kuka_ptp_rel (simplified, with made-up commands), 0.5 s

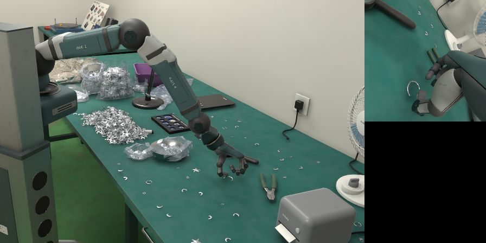R joints 69 66 81 -9 -18, 303 -631 12, -14 -17 -98, 58 -82 6, 16, tips 17 25 106, 17 69 107, 6 43 75. Torso joints 654. Base. Camera -850 -986 715, 83 40 -39, 45 -89 5

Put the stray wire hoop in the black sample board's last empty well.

PTP_REL {A1 2.75, A2 -1.83, A3 3.33, A4 0.88, A5 23.34}
GRIP(17.4)
